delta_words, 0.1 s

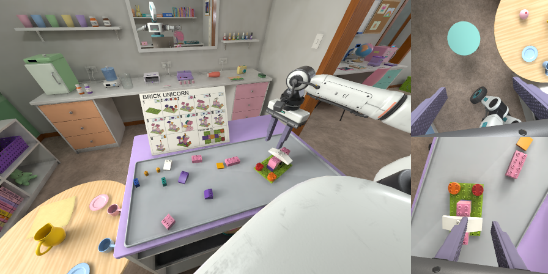R 287 395 436, 1 100 0, -51 0 86, 46. L -510 351 -239, 0 100 0, -7 0 100, 128. Base. Head -37 40. Camera 531, 0 65 76, 100 0 0

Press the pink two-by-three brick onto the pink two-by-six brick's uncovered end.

R left 64 down 4 away 3 cw 4 L right 0 B500500500 E501500
